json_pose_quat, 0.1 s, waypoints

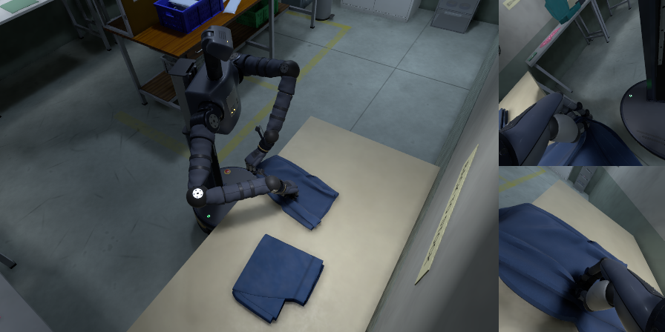R 455 -288 827, -2 -2 -100, 59 80 -3, 0, tips 17 45 122, 22 58 126, 4 55 124, -13 52 122, -27 54 109. L 252 -159 824, 0 0 -100, 70 71 0, 0, tips 20 -47 122, 31 -56 127, 4 -49 124, -13 -47 122, -27 -49 109. Base. Camera 622 -1170 2147, -23 59 -77, 96 28 -7
{"right": {"position": [0.455, -0.288, 0.827], "rotation": [0.004, -0.312, -0.950, 0.014], "gripper": 0.000, "thumb": [0.017, 0.045, 0.122], "index": [0.022, 0.058, 0.126], "middle": [0.004, 0.055, 0.124], "ring": [-0.013, 0.052, 0.122], "little": [-0.027, 0.054, 0.109]}, "left": {"position": [0.252, -0.159, 0.824], "rotation": [0.001, -0.378, -0.926, -0.001], "gripper": 0.000, "thumb": [0.020, -0.047, 0.122], "index": [0.031, -0.056, 0.127], "middle": [0.004, -0.049, 0.124], "ring": [-0.013, -0.047, 0.122], "little": [-0.027, -0.049, 0.109]}, "base": [0.000, 0.000, 0.000]}

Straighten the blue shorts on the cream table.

{"right": {"position": [0.455, -0.288, 0.844], "thumb": [0.019, 0.069, 0.110], "index": [0.020, 0.039, 0.118], "middle": [0.005, 0.048, 0.121], "ring": [-0.013, 0.053, 0.121], "little": [-0.027, 0.053, 0.109]}, "left": {"position": [0.251, -0.160, 0.825], "rotation": [0.001, -0.377, -0.926, -0.001], "thumb": [0.019, -0.070, 0.109], "index": [0.020, -0.036, 0.118], "middle": [0.005, -0.044, 0.121], "ring": [-0.013, -0.048, 0.122]}}
